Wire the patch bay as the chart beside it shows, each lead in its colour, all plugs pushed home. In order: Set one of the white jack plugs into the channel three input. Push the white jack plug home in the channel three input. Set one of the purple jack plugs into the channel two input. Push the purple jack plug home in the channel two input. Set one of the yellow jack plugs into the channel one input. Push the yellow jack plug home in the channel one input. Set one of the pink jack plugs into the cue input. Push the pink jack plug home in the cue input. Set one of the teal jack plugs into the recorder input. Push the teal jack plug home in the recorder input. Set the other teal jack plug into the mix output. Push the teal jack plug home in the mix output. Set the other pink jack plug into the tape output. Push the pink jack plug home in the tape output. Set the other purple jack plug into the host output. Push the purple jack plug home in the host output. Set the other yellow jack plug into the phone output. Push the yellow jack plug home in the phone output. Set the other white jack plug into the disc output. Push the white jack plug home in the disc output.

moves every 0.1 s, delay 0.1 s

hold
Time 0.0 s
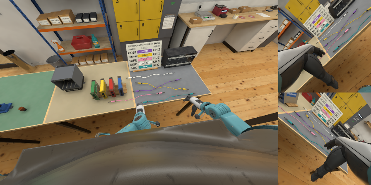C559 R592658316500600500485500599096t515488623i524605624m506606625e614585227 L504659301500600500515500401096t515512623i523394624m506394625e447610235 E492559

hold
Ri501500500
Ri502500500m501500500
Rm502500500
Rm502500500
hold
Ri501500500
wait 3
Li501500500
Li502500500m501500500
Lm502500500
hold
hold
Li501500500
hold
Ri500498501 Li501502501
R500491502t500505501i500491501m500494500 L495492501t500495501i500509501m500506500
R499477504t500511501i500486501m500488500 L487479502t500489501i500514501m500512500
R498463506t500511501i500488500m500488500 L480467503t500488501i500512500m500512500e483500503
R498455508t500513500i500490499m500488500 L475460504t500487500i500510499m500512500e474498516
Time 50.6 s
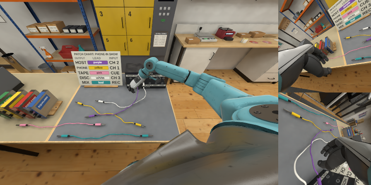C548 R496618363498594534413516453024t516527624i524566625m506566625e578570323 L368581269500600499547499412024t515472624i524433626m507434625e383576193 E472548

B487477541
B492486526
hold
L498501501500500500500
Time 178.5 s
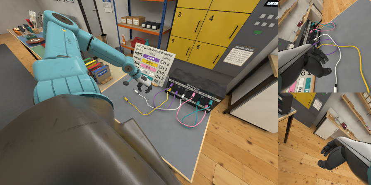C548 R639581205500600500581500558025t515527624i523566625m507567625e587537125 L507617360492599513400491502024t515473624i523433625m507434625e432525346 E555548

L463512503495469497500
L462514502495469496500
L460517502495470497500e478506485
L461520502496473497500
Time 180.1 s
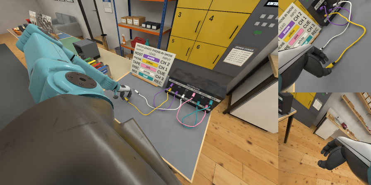C548 R639581205500600500581500558025t515527624i523566625m507567625e587537125 L476638361497600497424496436024t515473624i523433625m507434625e416532335 E555548

L500511500
L500507500
hold
hold
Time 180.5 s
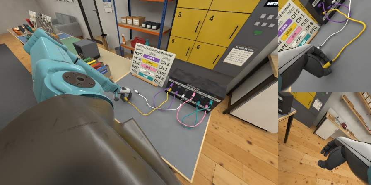C548 R639581205500600500581500558025t515527624i523566625m507567625e587537125 L476642361497600498424496435024t515473624i523434625m507434625e417535337 E555548

L499501500t500498500i500503500m500502500
Lt500496500i500505500m500504500
Lm500505500
Lt500496500i500506500m500505500
Lt500497500i500506500m500505500
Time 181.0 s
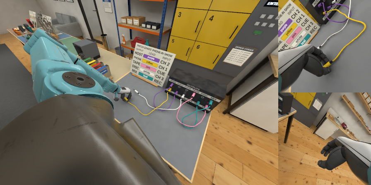C548 R639581205500600500581500558025t515527624i523566625m507567625e587537125 L476642361497600498424496435016t515469624i523438626m507438625e417535337 E555548

Lt500497500i500506500m500505500
Lt500496500i500506499m500505500
Lt500497499i500503499m500501499
Lt501487495i499506497m499505497
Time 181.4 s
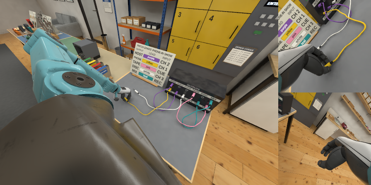C548 R639581205500600500581500558025t515527624i523566625m507567625e587537125 L476642361497600498424496435010t515468625i524443626m507442626e417535337 E555548

Lt503477491i498510496m499509495
L500500500t503475490i497512495m499511495
L500493500i497513495
L501483500m499511495
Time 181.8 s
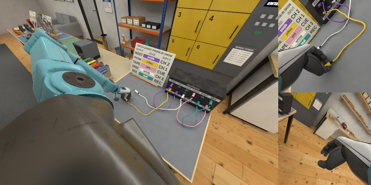C548 R639581205500600500581500558025t515527624i523566625m507567625e587537125 L476642361497600497424496435008t515465623i524443625m506443625e417535337 E555548

L505473499500504500500
L511467497500508500500
L523467494500512499500
L535470492500515499500
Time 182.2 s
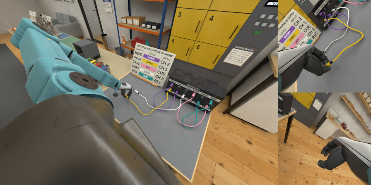C548 R639581205500600500581500558025t515527624i523566625m507567625e587537125 L479632361497600498420496440007t515465624i523443625m506443625e416528335 E555548

L543476490501517500500
L547481489501518500500
L547484489501518499500
L545485490500518499500
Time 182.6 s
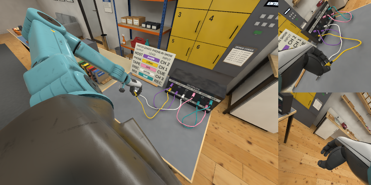C548 R639581205500600500581500558025t515527624i523566625m507567625e587537125 L495622357496600500408496460007t515465624i523443625m506443625e423523340 E555548

L544485491501518499500
L544486491501519499500
L543486491501519499500
L541486491500518498500e508587497
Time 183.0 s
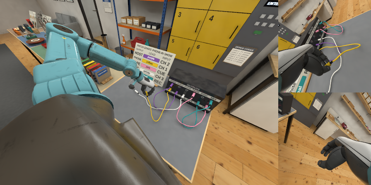C548 R639581205500600500581500558025t515527624i523566625m507567625e587537125 L517615352497600502401497490007t515465624i523443625m506443625e429532345 E555548

L542486491501518498500e526578498
L544487490501519499500
L545489489501519499500
L545491489501519499500
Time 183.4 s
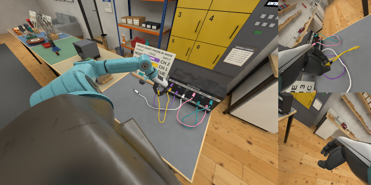C548 R639580205500600500581500558025t515527624i523566625m507567625e587537125 L535609348499600502402499517007t515465624i523443625m506443625e438564345 E555548

L546494489501518499500
L548497489501518499500
L549502492501517499500
L547506497500516499500
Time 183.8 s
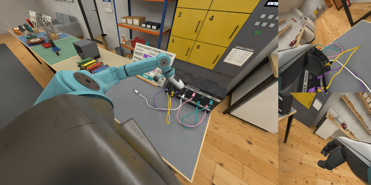C548 R639580205500600500581500558025t515527624i523566625m507567625e587537125 L553607344501600503409500541007t515465624i523443625m506443625e463575346 E555548

L539511504500513499500
L530514510501510499500
L520515513501506499500
L512513512
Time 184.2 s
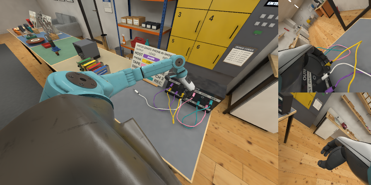C548 R639580205500600500581500558025t515527624i523566625m507567625e587537125 L571612346502600503420500559007t515465624i523443625m506443625e484576343 E555548

L505507507
L501502503
L500500501
hold
L500500500500501500500
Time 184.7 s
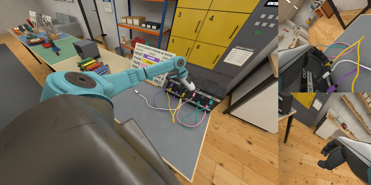C548 R639580205500600500581500558025t515527624i523566625m507567625e587537125 L573615348503600503420500560007t515465624i523443625m506443625e488576342 E555548

L502500502499502501500
L505499503498503502500
L506499503498502502500
L504500503
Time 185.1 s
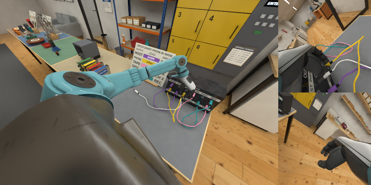C548 R639580205500600500581500558025t515527624i523566625m507567625e587537125 L574615349501600501422500562007t515465624i523443625m506443625e491575342 E555548

L503500504t502477491
L503500505
L504500505
L504499504
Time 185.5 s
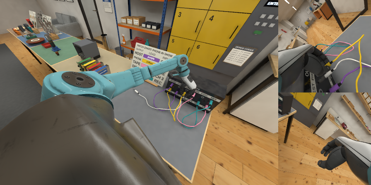C548 R639580205500600500581500558025t515527624i523566625m507567625e587537125 L576615351501600501422500563007t515465624i523443625m506443625e494573341 E555548

L503499503
hold
hold
L501499501
L502499503
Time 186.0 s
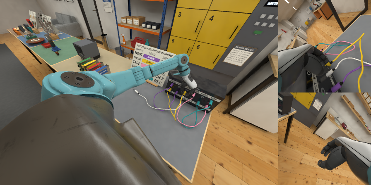C548 R639580205500600500581500558025t515527624i523566625m507567625e587537125 L577615352501600501422500563007t515465624i523443625m506443625e495572341 E555548

L503499504
L504500505
L505500507
L506500508
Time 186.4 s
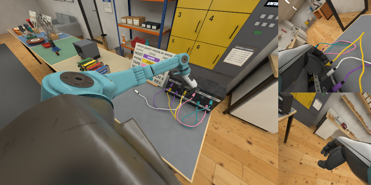C548 R639580205500600500581500558025t515527624i523566625m507567625e587537125 L578614353501600501422500563007t515465624i523443625m506443625e497571341 E555548

hold
L502500503501500500500
L501500503
hold
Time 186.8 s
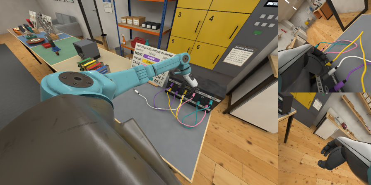C548 R639580205500600500581500558025t515527624i523566625m507567625e587537125 L579614355500600501422500563007t516465624i523443625m506443625e500570341 E555548

hold
L500500501t500488496i499507497m500506497
L499500500t501500500i500501500m500501500
Lt500501500i500499500m500499500
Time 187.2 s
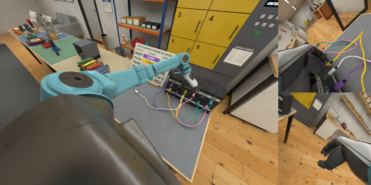C548 R639580205500600500581500558025t515527624i523566625m507567625e587537125 L579614355500600501422500563008t516466624i524442625m506443625e499570341 E555548

Lt500501500i500498500m500498500
Lt500501500i500498500m500498500
Lt500502500i500497500m500497500
Lt500504500i500497500m500497500
Lt500503500i500496500m500497500
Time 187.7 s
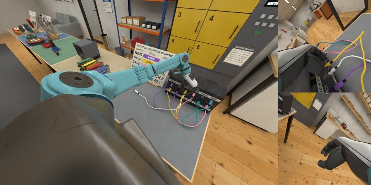C548 R639580205500600500581500558025t515527624i523566625m507567625e587537125 L578614355500600501422500563014t516468624i524439626m506439625e499570341 E555548

Lt500501500
Lm500498500
hold
L499500499500501500500
L497501496504506498500
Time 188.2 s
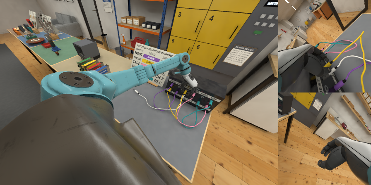C548 R639580205500600500581500558025t515527624i523566625m507567625e587537125 L578614354500600501422500563019t516470624i524436626m506436625e499570341 E555548

L494502494508512496500
L492503493510515495500
L491503492510515495500
L492503493510515496500
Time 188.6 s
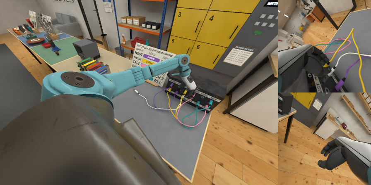C548 R639580205500600500581500558025t515527624i523566625m507567625e587537125 L576615352507599512434496575019t516470624i524436626m506436625e495573341 E555548

L492503493510515496500t499498500i500503500m500503500
L492503493511514495500t500497499i500503499m500502499
L492503493510513495500t501488497i499507498m500505498
L495501496506509498500t500499500i500502500m500501500
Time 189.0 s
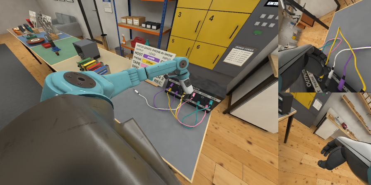C548 R639580205500600500581500558025t515527624i523566625m507567625e587537125 L573616350518595525451486586015t515468624i524438625m506438625e489575342 E555548

Lt500493498i499504499m500504499
L500500500t501488496i499507498m500507498
Lt499501502i500501501m500502501
Lt499503503i501501501m500502502
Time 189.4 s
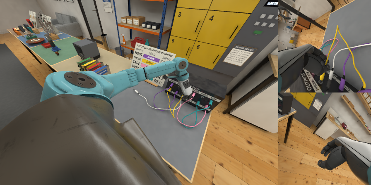C548 R639580205500600500581500558025t515527624i523566625m507567625e587537125 L572617349520594528456484588001t515460622i523443624m506443623e487575343 E555548

Lt500508502i501502501m500496501
Li500505500m500497500
Li500506500
Lt500502500i500507499
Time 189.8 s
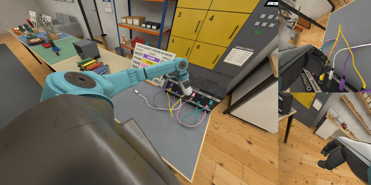C548 R639580205500600500581500558025t515527624i523566625m507567625e587537125 L572616349520594527456484588010t515467624i524444626m506440625e487575343 E555548

Li500507499
Li499507498
Lt500494499i498505498m500502499
Lt501483495i496509496m500508497
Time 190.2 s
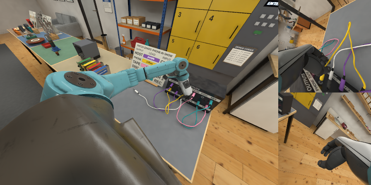C548 R639580205500600500581500558025t515527624i523566625m507567625e587537125 L572616349520594527456484588009t515468624i525449626m506439625e487575343 E555548

Lt500496501i499501500m500504501
Lt500499501i500499500m500503501
Lt501498500i499504499m500501500
Lt502484494i497512496m499507496
